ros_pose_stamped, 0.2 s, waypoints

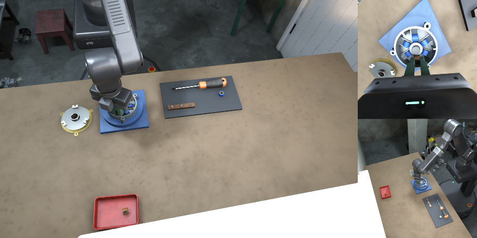R 568 32 53, 0 0 -100, 50 87 0, 14. Base. Camera 986 120 750, -46 13 -88, 18 98 6
pose: {position: {x: 0.5682, y: 0.0320, z: 0.0534}, orientation: {x: -0.260, y: -0.966, z: 0.001, w: 0.001}}
gripper: {position: 0.0137}
base: {forward: 0.0000, left: 0.0000, turn_left: 0.000}

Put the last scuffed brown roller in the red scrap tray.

pose: {position: {x: 0.5690, y: 0.0323, z: 0.0742}, orientation: {x: -0.264, y: -0.965, z: 0.000, w: 0.001}}
gripper: {position: 0.0087}
base: {forward: -0.0001, left: -0.0001, turn_left: 0.000}
